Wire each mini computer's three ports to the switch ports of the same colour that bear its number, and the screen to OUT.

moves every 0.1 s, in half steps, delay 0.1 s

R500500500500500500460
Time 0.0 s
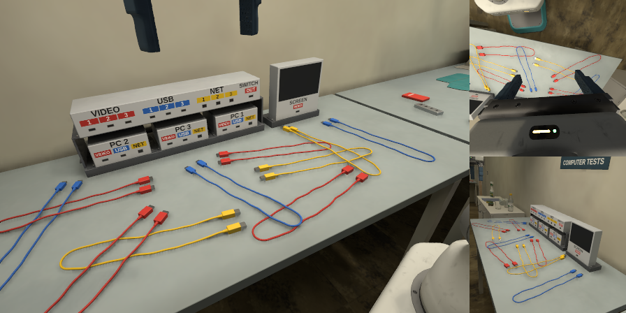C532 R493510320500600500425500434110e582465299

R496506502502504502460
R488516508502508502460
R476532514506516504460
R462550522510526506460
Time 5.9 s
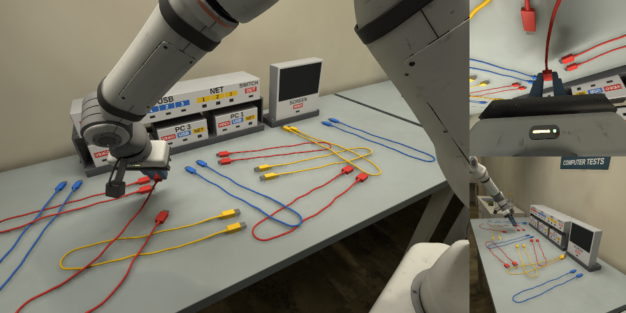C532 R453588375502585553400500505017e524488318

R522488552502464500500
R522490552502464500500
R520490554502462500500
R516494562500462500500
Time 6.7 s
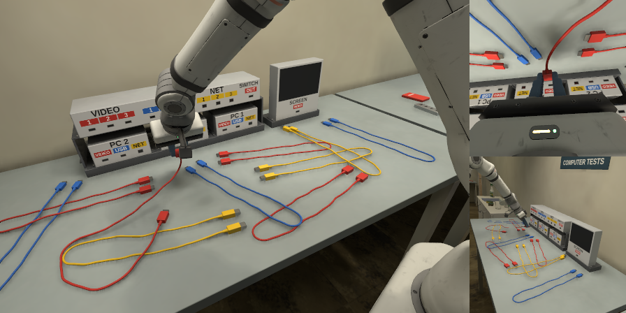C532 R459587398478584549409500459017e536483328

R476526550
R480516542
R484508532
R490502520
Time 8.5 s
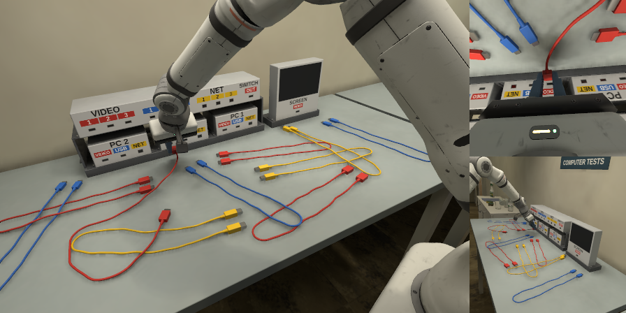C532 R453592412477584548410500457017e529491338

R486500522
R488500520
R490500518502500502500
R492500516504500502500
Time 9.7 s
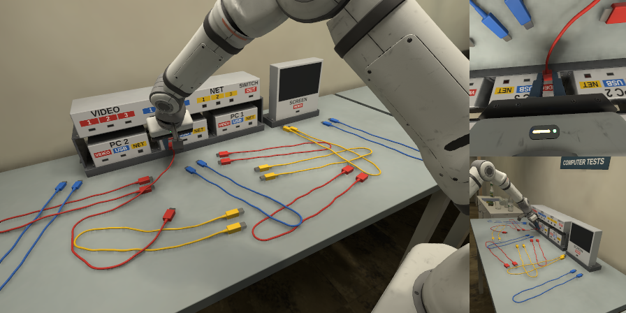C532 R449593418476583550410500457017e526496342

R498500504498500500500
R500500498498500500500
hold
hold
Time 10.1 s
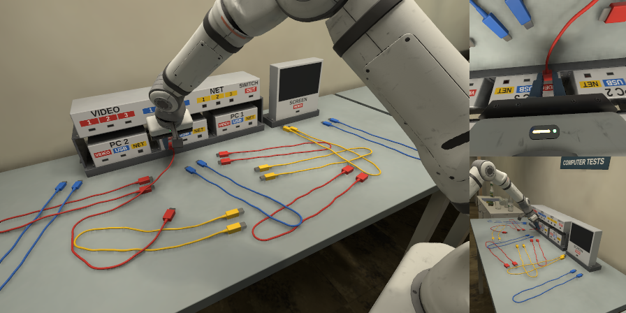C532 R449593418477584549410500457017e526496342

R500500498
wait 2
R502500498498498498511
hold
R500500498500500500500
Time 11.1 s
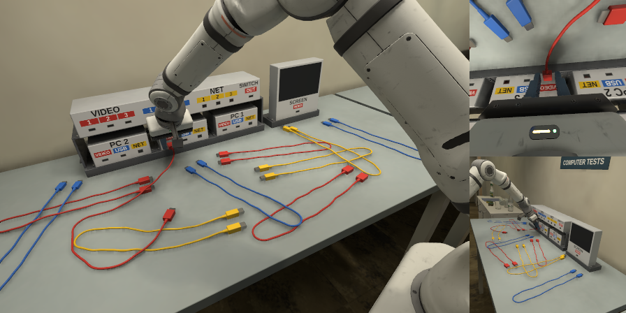C532 R449592417477584549410500457028e526495341

R516452452498510500500
R508452446496520498500
R500462450496530498500
R488478458494538498505
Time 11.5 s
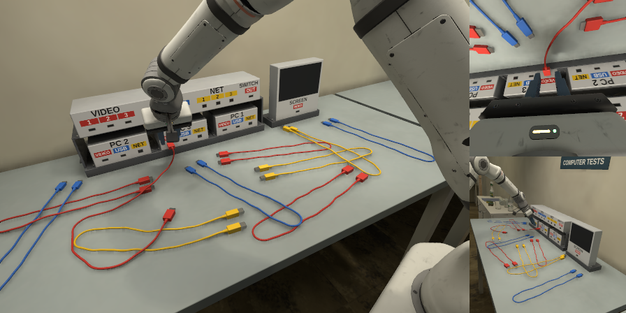C532 R452583408482585549406500465028e530489335

R484490466494540498500
R482498472494540498500
R480500474494540500500
R478502476494542500500
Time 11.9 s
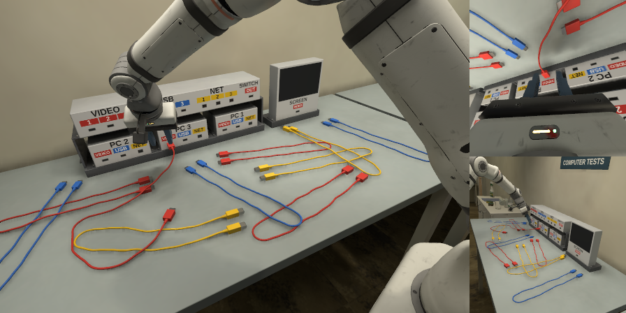C532 R448581401496587549400500493033e525491331

R478500476494540500500
R478502476494540500500
R480502476494540500500
R480502476494540502500
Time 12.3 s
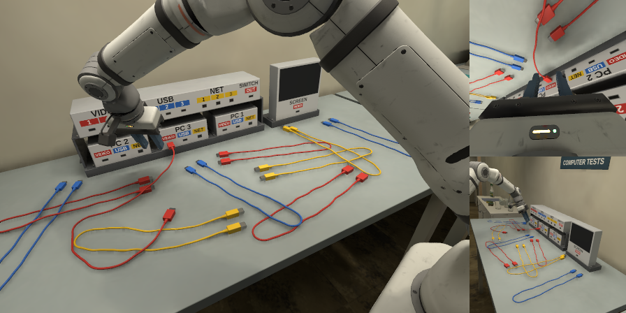C532 R444581396509589544402500521033e518498331

R480502478494540502500
R480500476496540502500
R478500476496540502500
R478500476496540504500
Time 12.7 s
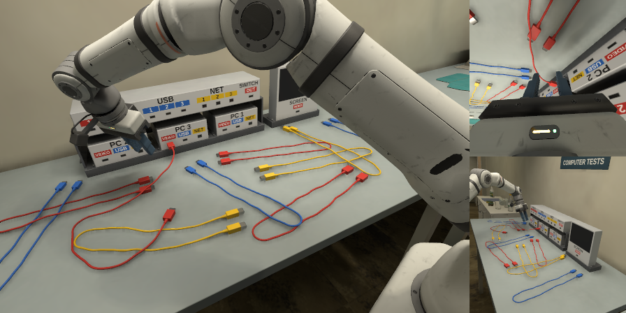C532 R439582392520591537412500548033e511506332

R480500476494540504500
R480502476494540504500
R480506476496538504500
R480512480496538504500
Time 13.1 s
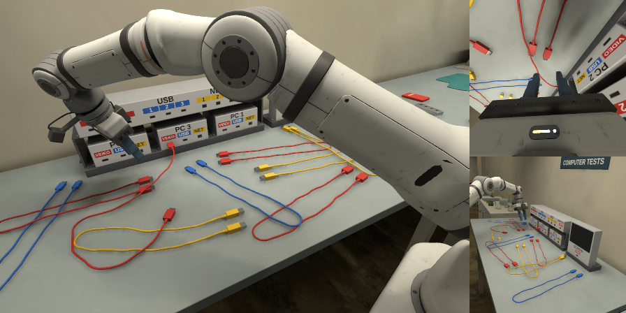C532 R435582387527593527429500570033e504516333

R482520484496538504500
R484528492496530504500
R490534502498518502500
R496528506500508500500
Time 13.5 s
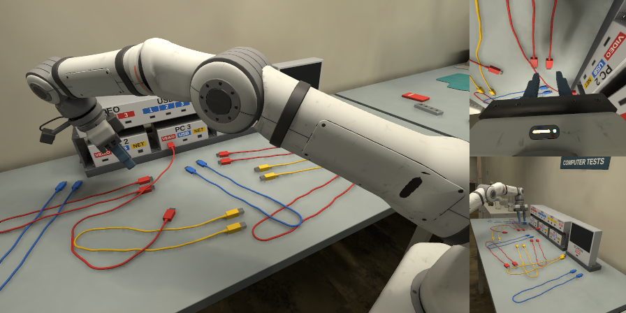C532 R431586384529594518447500585033e499527335

R500518506
hold
hold
R500500500
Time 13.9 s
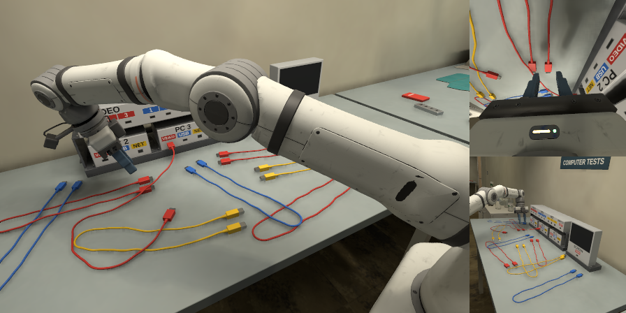C532 R431589385530594518449500586033e498531337

hold
hold
R504508504500504502493
R510518508500508502500
R516530514500514500500
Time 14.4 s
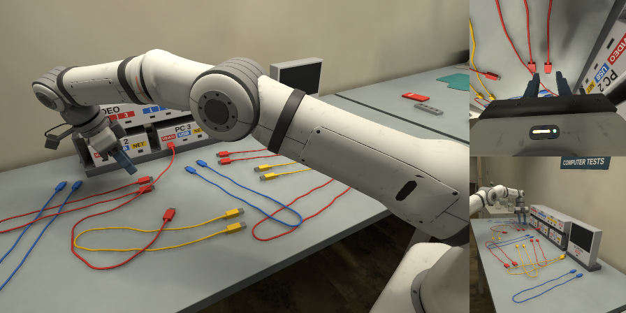C532 R432591386530594517450500587028e498531337

R518538514500516500500
R512540512
R508534506500506502500
R502528502
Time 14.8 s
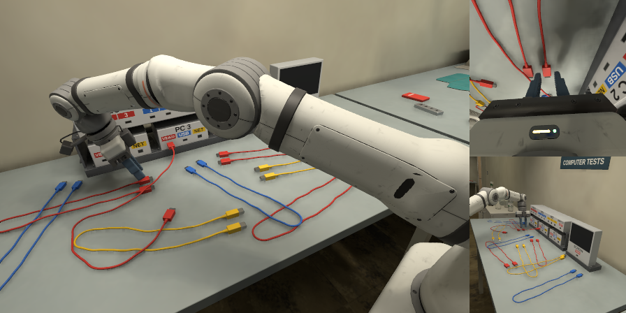C532 R434598388531594515457500590026e499531339

R502524500
R500514500
hold
hold
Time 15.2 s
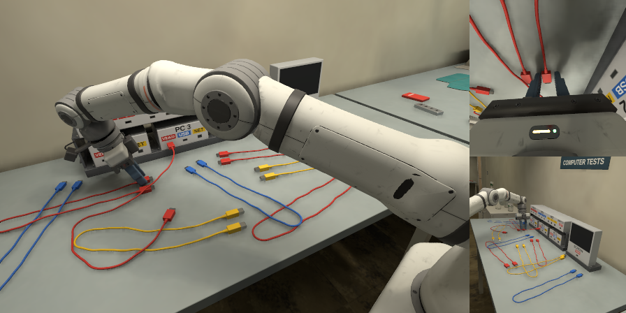C532 R435602388530594514458499591026e499532339

R500498500500500500473
hold
hold
hold
hold
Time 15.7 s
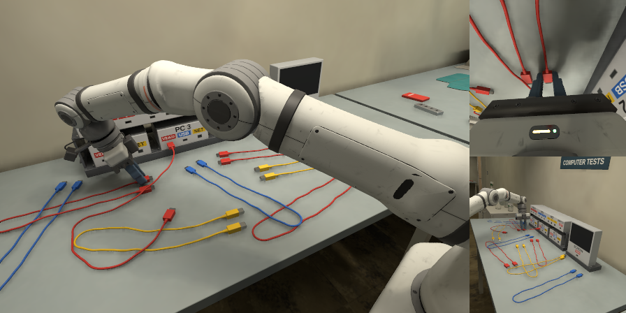C532 R435602388530594514458499591018e499532339

hold
R502484496
R502466492500496500500
R500450488500486500500
R496450484500474500500
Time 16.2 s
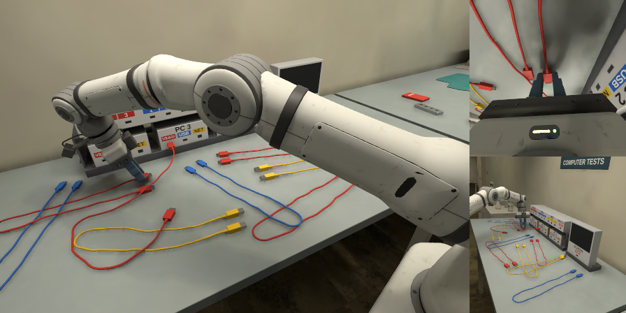C532 R435598388530594515457499590018e500530339

R490460484500466500500
R488474486500462500500
R486486490500460500500
R486490490500460500500
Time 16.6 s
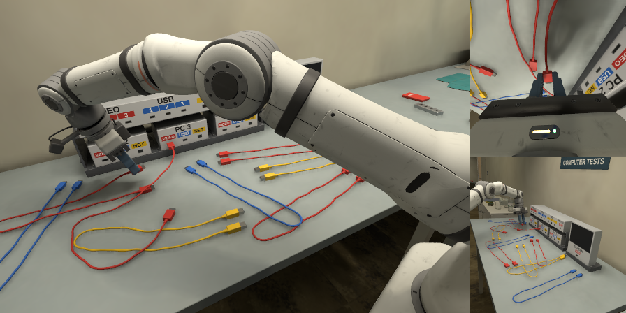C532 R433591385526594522437500577018e501522335

R486490488500460500500
R486492490500460500500
R486492490500460500500
R486492490500460500500
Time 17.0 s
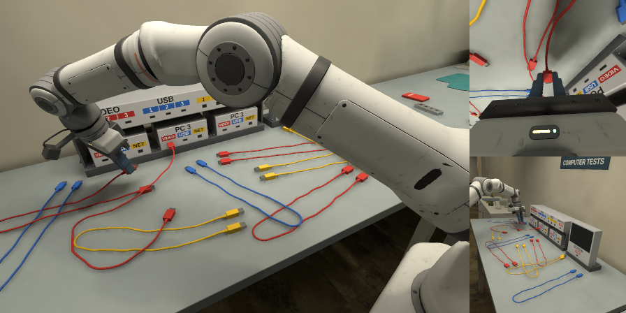C532 R430589383519594528417500556018e503517332

R486492490500460500500
R486492490498460500500
R486492490498462500500
R486492488500462502500
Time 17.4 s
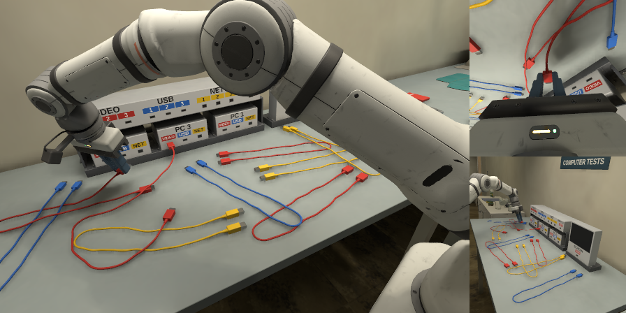C532 R427588381510594532405500531018e505512329

R486492490500460502500
R486490490500460500500
R486492490500460500500
R486494490500460500500
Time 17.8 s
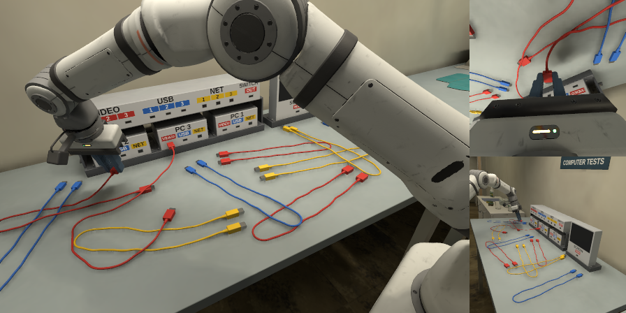C532 R424586379501594533400500504018e507508327

R486492490500460500500
R484494492498460500500
R482496496498460500500
R480504506500462500500
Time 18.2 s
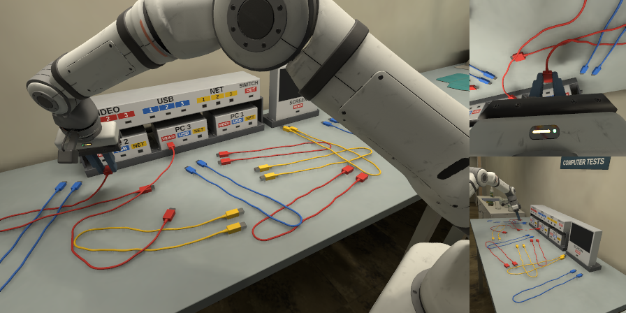C532 R421585377492594532403499476018e509505326

R476518522500470500500
R472530536500480500500
R470534548500490500500
R472530550
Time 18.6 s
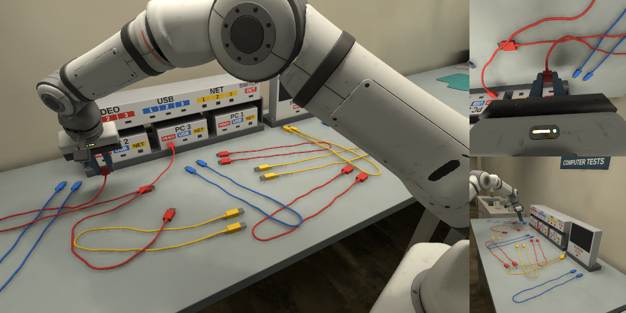C532 R416589382486595529409500458018e507509329

R478518544
R484508534500500502500
R490500520
R496500510
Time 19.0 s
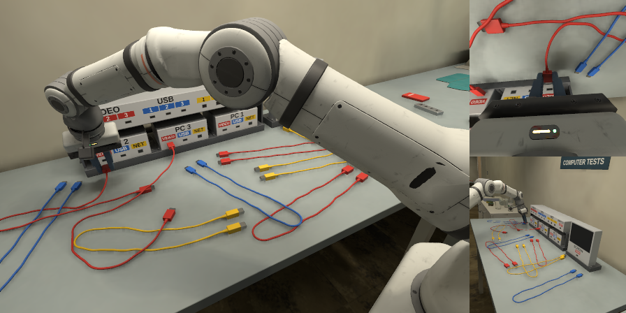C532 R412592390485595529410499457018e503519335

hold
hold
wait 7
R496500510
R490500518
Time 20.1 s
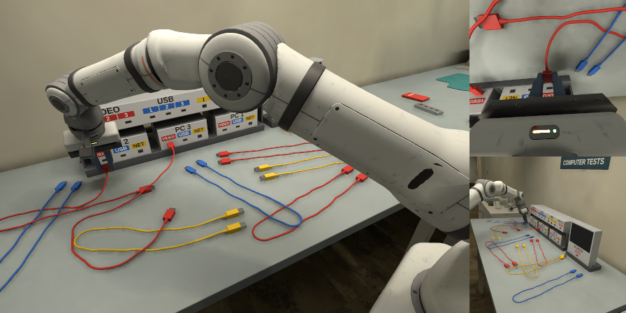C532 R411592391485594529410499457018e503520335

R488500522
R488500520
R490500518502500500500
R490502518
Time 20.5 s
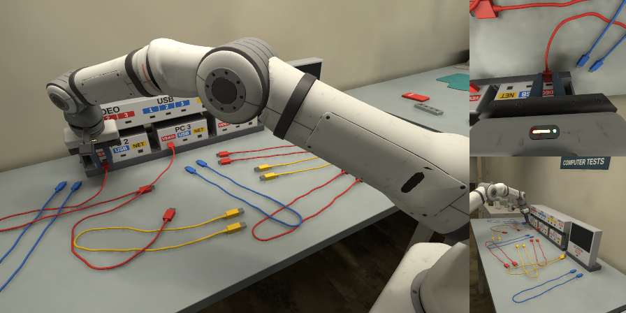C532 R409592395485595529409499457018e501526338

R492504518504500502500
R490504522506500504500
R490506524
R490506524506500502500
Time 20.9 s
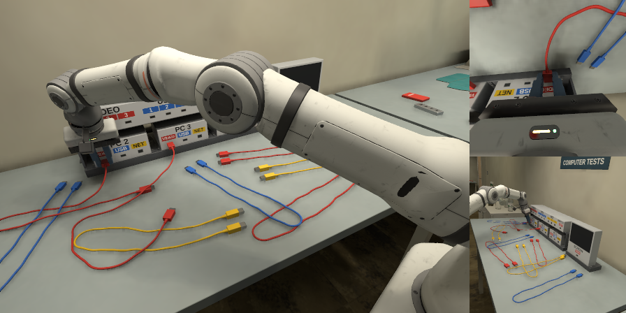C532 R408592398485594531409499457018e500530339

R490506524
R490506524506500504500
R492504518504500504500
R496502512502500502500
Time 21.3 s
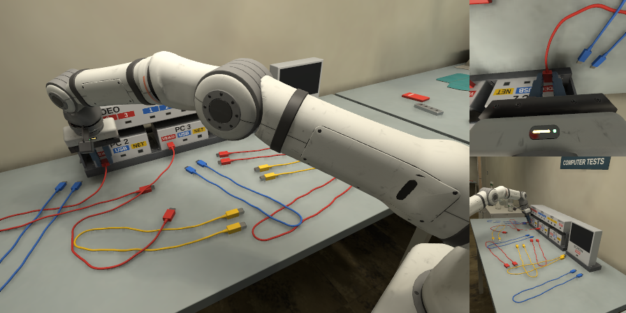C532 R408592398485594531410500457018e499532339

R498502504500500502500
R502500498498500500500
hold
hold
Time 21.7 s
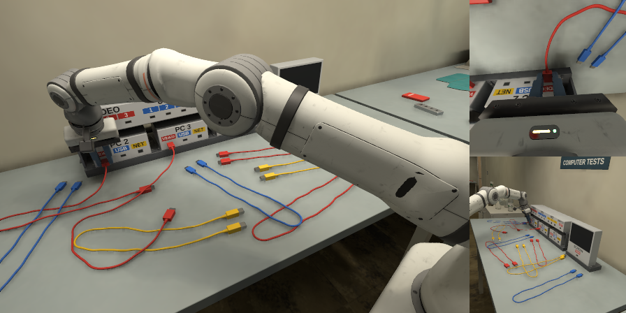C532 R408592398485594530410499457018e500530339

R502500498
hold
hold
R502500498500500500510
hold
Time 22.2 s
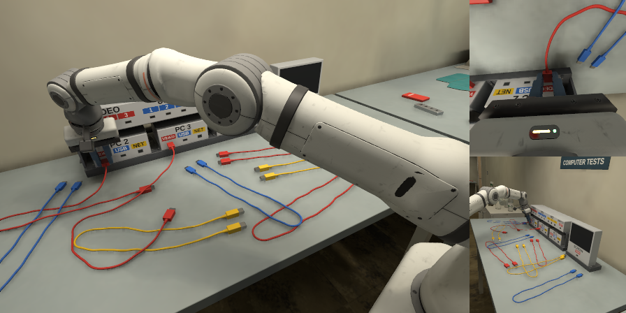C532 R408592398485594530410499457018e500530339

hold
hold
R502492496
R506478488
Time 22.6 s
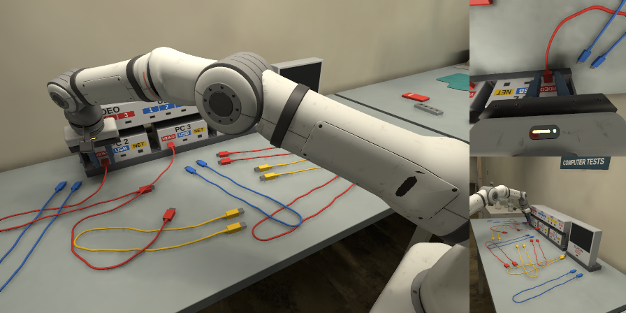C532 R408592398485594530410499457028e500530339

R508460472502502500500
R504444456508504502500
R492446444516508506500
R474460440524514510500
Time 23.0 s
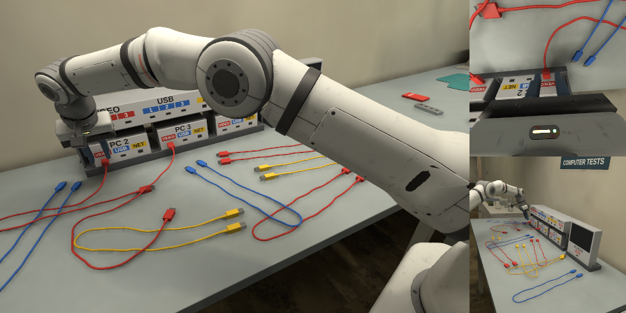C532 R409584391485593533409500459028e502522335

R460480440530516512500
R452496444534516514500
R450510454534516512500
R450522464534516510500
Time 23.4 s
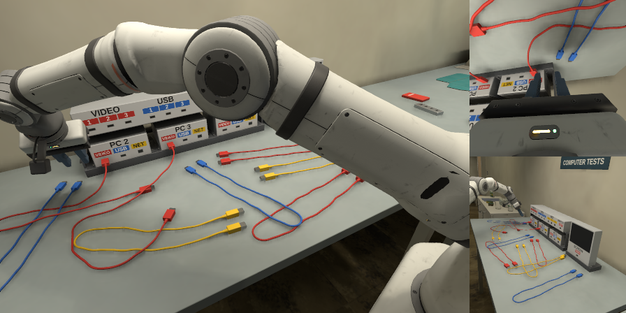C532 R401581380482582554405500469028e500517324

R456534478526514508500
R472536494516508506500
R488528506
R496516508
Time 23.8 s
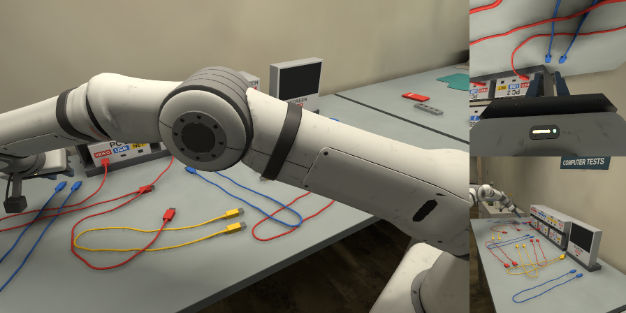C532 R393587377484572567403500477028e493529317

R498504502
R500500500
hold
hold
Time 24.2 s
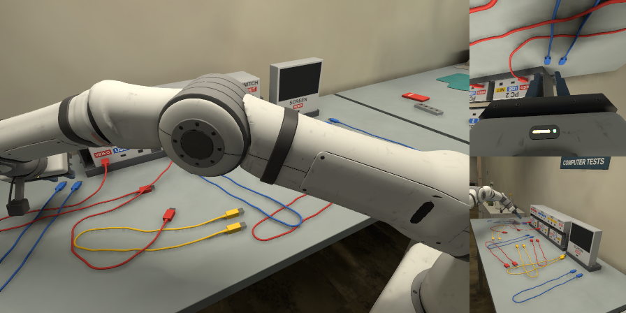C532 R393588377484572567403500477028e492532318

hold
R498508510
R494518520
R492530532502498500500
R490536536
